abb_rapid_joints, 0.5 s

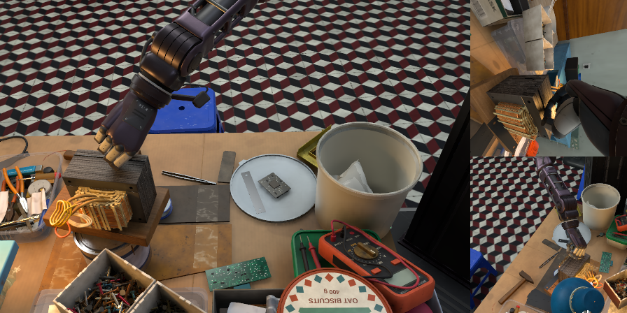R joints 25 67 -36 85 51 -31 -28, 541 -451 234, 36 -50 -79, 81 59 0, 0, tips 14 35 90, 16 43 91, 5 37 56, -8 33 51, -18 33 46. Torso joints 600. Camera 750 46 740, -49 -51 -71, -71 71 -2
MoveAbsJ [25.1,67.3,-36.0,85.4,51.2,-30.9,-28.5], vmax, fine, tool0;
g_MoveTo 0.0;
Set_thumb [14.4,35.3,90.3];
Set_index [16.1,43.5,91.3];
Set_middle [5.4,36.6,56.3];
Set_ring [-8.1,33.4,50.6];
Set_little [-17.8,33.0,45.7];
Set_torso [600.0];

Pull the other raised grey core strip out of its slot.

MoveAbsJ [18.9,68.7,-32.6,94.0,41.8,-33.3,-17.6], vmax, fine, tool0;
Set_thumb [19.3,58.0,71.3];
Set_index [21.0,22.4,72.2];
Set_middle [5.4,37.6,53.4];
Set_ring [-8.1,33.9,48.6];
Set_little [-17.8,34.4,43.7];
